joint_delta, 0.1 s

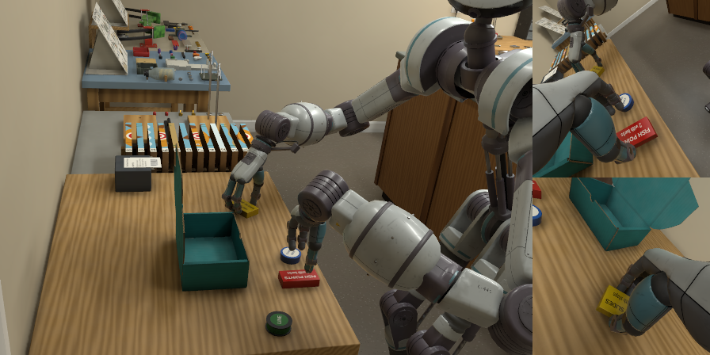R joints 32 50 -24 119 47 -64 7, 596 -239 826, -1 0 -100, 85 53 0, 46, tips 22 23 154, 29 90 155, 5 90 155. L joints 48 45 -35 119 79 -80 -42, 529 124 885, 0 0 -100, 1 100 0, 71, tips 21 -12 153, 30 -103 155, 6 -104 155. Torso joints 491. Base. Camera 949 1169 1610, -25 -87 -43, -97 24 9

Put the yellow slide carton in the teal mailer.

R502502502504503496502486t500502499i500499500m501500499 L500500500500500500500501t500501500i500499500m500500500 B500500500
